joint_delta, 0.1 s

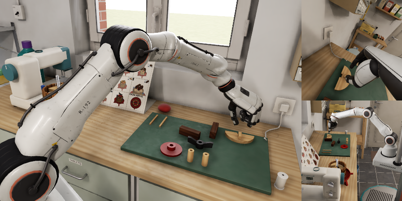R joints 4 44 68 -58 54 78, 857 -147 104, 21 3 -98, 40 -91 6, 16, tips 21 40 177, 22 93 178, 9 62 105, -14 57 93, -30 56 84. Torso joints 529. Base. Camera -15 -449 582, 65 63 -42, 71 -71 3

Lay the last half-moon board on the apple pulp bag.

R500502504498495507501t500500500i500500500m500500500r500500500l500500500 B500500500
